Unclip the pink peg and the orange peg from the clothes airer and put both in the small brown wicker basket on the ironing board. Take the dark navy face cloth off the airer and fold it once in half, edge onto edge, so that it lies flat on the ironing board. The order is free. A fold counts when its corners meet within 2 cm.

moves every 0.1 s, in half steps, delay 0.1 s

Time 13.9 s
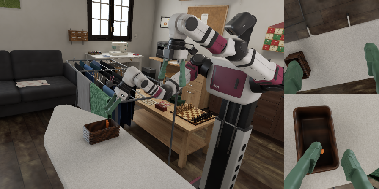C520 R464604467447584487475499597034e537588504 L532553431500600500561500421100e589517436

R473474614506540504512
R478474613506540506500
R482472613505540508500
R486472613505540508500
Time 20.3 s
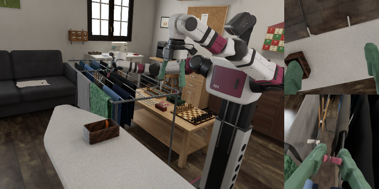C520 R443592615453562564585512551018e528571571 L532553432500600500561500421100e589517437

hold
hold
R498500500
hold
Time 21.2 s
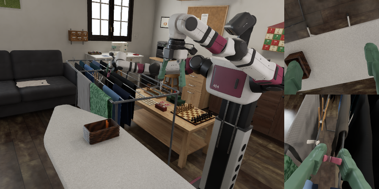C520 R443592616453562563585512551018e528571570 L532553432500600500561500421100e589517437

R449450464514486531500
R434434447515482539500
R433428431517476541500
R438428421517472541500
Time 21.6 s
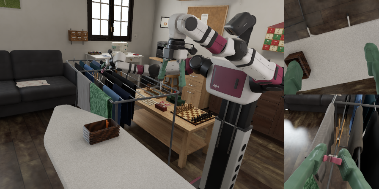C520 R432582608436543563576525560018e527572567 L532553432500600500561500421100e589517437

R444432414515470539500
R451436406513468535500
R459440401512468531500
R468444395510466527500
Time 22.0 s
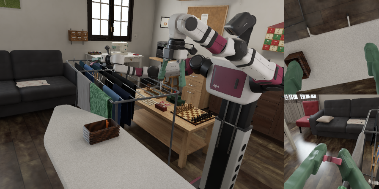C520 R420567589415515550552535578018e525574561 L532553432500600500561500421100e589517437

R474450390510464525500
R480456386510464523500
R487462383511462519500
R491468381511462515500
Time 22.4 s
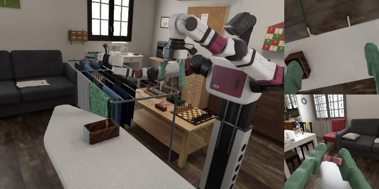C520 R413555564404495527523536590018e524575555 L532553432500600500561500421100e589517437

R497474379511462513500
R503482378511462511500
R509488376512462507500
R515494379512462505500
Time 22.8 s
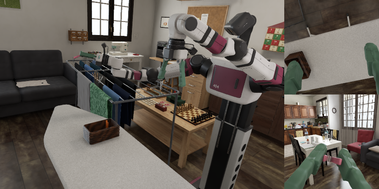C520 R412550537401484498493529595018e523576550 L532553432500600500561500421100e589517437

R521500379512462503500e497498484
R523508379514462499500e497496484
R529520382516462495500e497496482
R533526384517464493500
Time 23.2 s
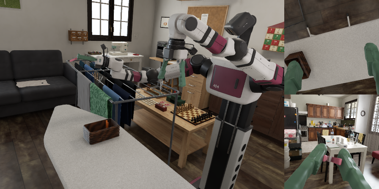C520 R416550510406484469466520592018e522576544 L532553432500600500561500421100e589517437

R537532386519464489500
R540538391519466487500
R546546395521466486500
R549554401523468482500
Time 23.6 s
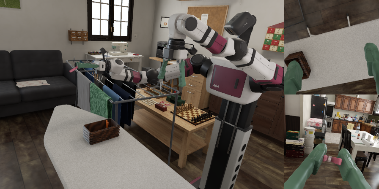C520 R424557485417496444444511582018e522576539 L532553432500600500561500421100e589517437

R553562408528470480500
R556570416530472478500
R560576424532476474500
R561582434536480471500
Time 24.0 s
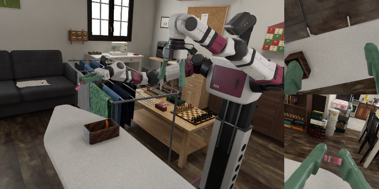C520 R436571464433520429428505569018e522576532 L532553432500600500561500421100e589517437

R562588448540484469500
R561590462543488467500
R556580480542494469500
R546570495540500473500
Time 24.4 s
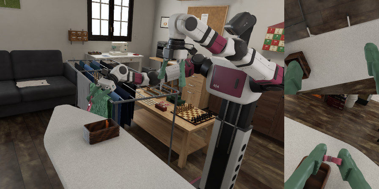C520 R449591452450555433421503562018e523574525 L532553432500600500561500421100e589517437

R534548503532504480500
R522528506521504488500
R510512505510502495500
hold
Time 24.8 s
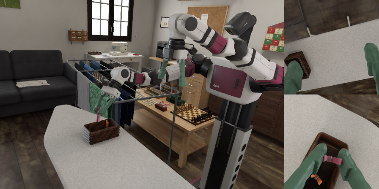C520 R457602452459576450423500564018e523572519 L532553432500600500561500421100e589516437

hold
hold
hold
R502498498
hold
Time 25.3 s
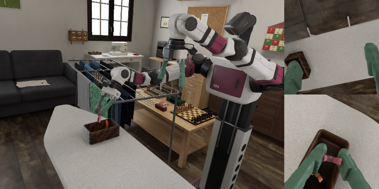C520 R457603452459577451423500564018e523572519 L532553432500600500561500421100e589517437

hold
hold
R498522496
R495544492
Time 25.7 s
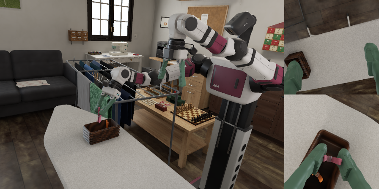C520 R457603452459577451423500564018e523572519 L532553432500600500561500421100e589517437

R493558491
R492560493500500500516
R496548496
R498532496
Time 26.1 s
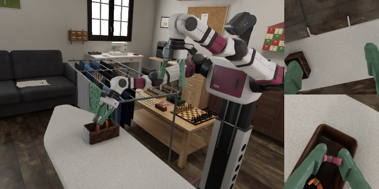C520 R456616450460577451423500564018e525573516 L532553432500600500561500421100e589516437

R498516498
R500504500
hold
hold
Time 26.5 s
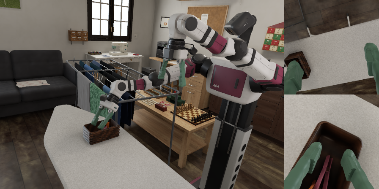C520 R455619450459577451423500564034e525573514 L532553432500600500561500421100e589516437

hold
hold
R504482502 L493514489510492505500e496528476
R506462506 L484528479519486511497e495548456
R507438519498502498500 L480538468523480514500e498552448
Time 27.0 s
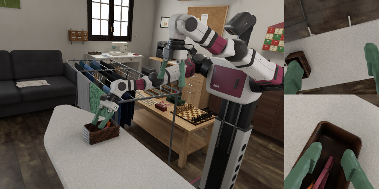C520 R456617450459577451423500564034e525574515 L531554431499600503563503422100e589519434

R505420535496508494500 L479542464527476514495
R503428566493522487500 L483542465529476514500
R503446594490534479508 L487542463527474514500
R506458607490538477500 L491544461527472514500
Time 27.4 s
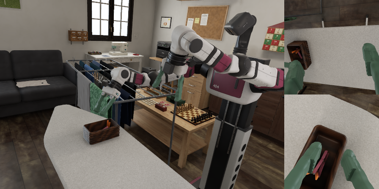C520 R457602459458577452429505570034e523575524 L527563423486597522574524437095e589531423

R512464611492540479512 L495546460529472512496
R518468610495540482500 L503546458529470510500
R524472608499542484500 L509546457529470510500
R530480611501546484500 L515546457527472508500
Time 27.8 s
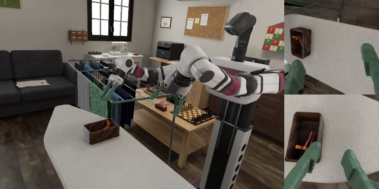C520 R459594483456580460455519587038e522575543 L526573415471588537582543462091e594547412

R532486613503548486500 L521544459527472508496
R532496613505550486500 L525544462528470506500
R534504615509552489500 L531544464526472504500
R532508615511556491500 L535542466526474504500
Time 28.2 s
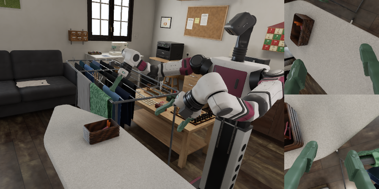C520 R466591507453585478491520597046e524572561 L530584405457577547585553492087e603563404

R530508615511558493500 L538540469526474504496
R527512616510560497500 L544538473526474502500
R527516616512560499500 L548536477526476500500
R529522617514558501500 L550536480526478500500
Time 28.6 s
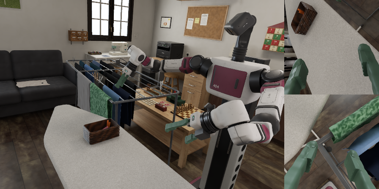C520 R472593532453588505534513593046e530565576 L539593398445566551582553520083e616578399

R530528613516556501500 L551534484524478500496
R530530605516552499500 L555530490524480498500
R531528593516546499500 L559528492526480498500
R525520570512534501500 L560526496526482496500
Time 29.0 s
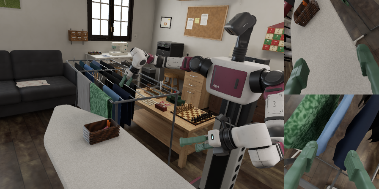C520 R479599557460585533569504572046e536560586 L550600395436556553577547543079e631589398

R517510543508522503500 L560524500526484496496
R508504521506510500500 L562520503526484496500
R504502506 L564518507527484494500
L563516513529486494500
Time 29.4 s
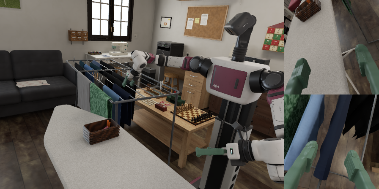C520 R483602568466582546581501559046e539558589 L564605394430547554571534562075e647597400

L563512517529488494496
L563508521529488492500
L560506523529488492500
L551502520527492494500
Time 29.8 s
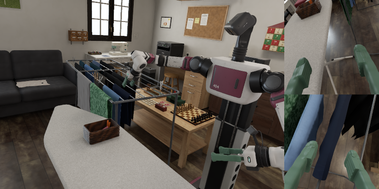C520 R483602568466582546581500559046e539559589 L579608398427539555564515575071e664601403

L539500517521494494500
L519502509
L506500502504500500500
L500500500
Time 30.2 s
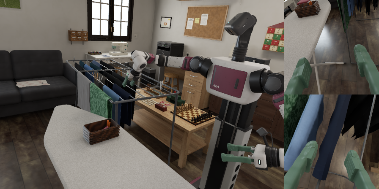C520 R483602568466582546581500559046e539559589 L587608401425535557560501580071e674602406

hold
R500502502
R495516510500502500500
R489532517
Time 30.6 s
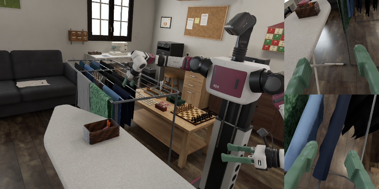C520 R483602568466582546581500559046e539559589 L587608401425534557561500580071e674602407

R484552521
R484562521500500500462
R491554513
R498536506
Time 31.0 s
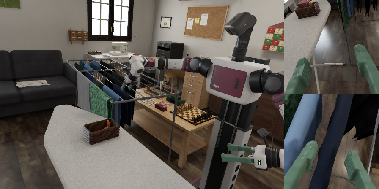C520 R480613572467582547581500558046e540565589 L587608401425534557561500580071e674602407

R500516500 L500500500
hold
hold
R500500500
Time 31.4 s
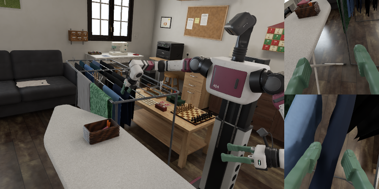C520 R480617573467582547581500558031e541568589 L587608401425534557561500579071e674602407

hold
hold
hold
hold
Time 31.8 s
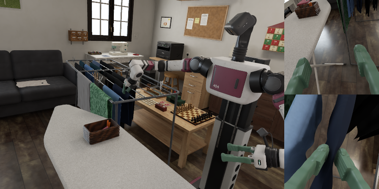C520 R480617573467582546581500558011e541568589 L587608401425534557561500579071e674602407

hold
hold
hold
R500494500
